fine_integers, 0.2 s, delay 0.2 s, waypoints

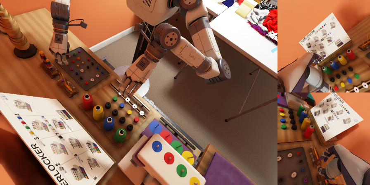R 566 -87 917, 0 0 -100, 77 64 0, 25, tips 15 27 125, 24 67 125, 6 67 126, -10 41 65, -22 39 59. L 500 291 1074, 0 0 -100, -100 0 0, 96, tips 15 12 123, 21 -106 124, 4 -106 125, -13 -107 122, -28 -104 102. Base. Camera 790 448 1550, -50 -19 -85, -65 73 22
56629,-8719,91668,13400,28377,-53,2463,1533,2727,12451,2376,6659,12508,625,6720,12561,-1031,4135,6453,-2165,3878,5915,50002,29054,107375,22213,-22198,8,9600,1502,1197,12309,2111,-10565,12424,398,-10619,12530,-1255,-10691,12154,-2816,-10436,10223,0,0,0

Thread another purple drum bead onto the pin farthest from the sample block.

53571,-12799,83668,13383,28425,39,2506,1531,2657,12449,2389,6812,12608,621,6786,12568,-1035,4087,6484,-2132,3881,5960,50033,29031,107339,22219,-22200,-10,9600,1501,1195,12309,2112,-10563,12424,398,-10617,12531,-1256,-10692,12153,-2816,-10435,10223,29,-19,-2
